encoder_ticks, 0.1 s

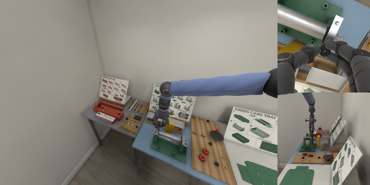R joints 99 13 -110 108 -70 3 75, 648 79 174, 0 1 -100, -33 94 1, 11, tips 0 -18 175, 15 12 177, -15 18 178. Torso joints 793. Base. Camera 138 33 828, 75 35 -56, 42 -91 0
3176,2194,799,3275,1250,2082,2898,11,0,-18,175,15,12,177,-15,18,178,793,0,0,2048

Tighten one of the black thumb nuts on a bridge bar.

3161,2198,821,3269,1227,2080,3162,0,0,1,167,15,1,172,-15,0,170,792,0,0,2048
